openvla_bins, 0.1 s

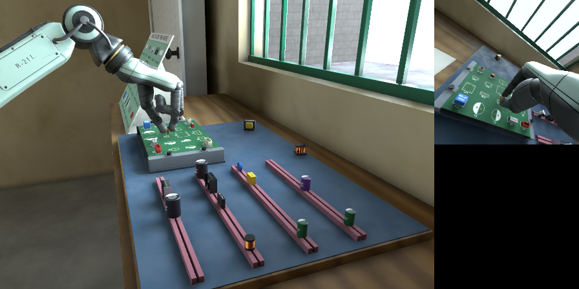R -113 -44 740, 12 92 38, 98 -18 12, 0, tips 20 45 149, 22 65 150, 8 54 78, -13 51 69. Base. Camera 291, -2 -94 -35

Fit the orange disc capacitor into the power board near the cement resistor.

128 128 128 128 128 128 0 128 128 128 128 128 128 128 128 128 128 128 128 128 128 128
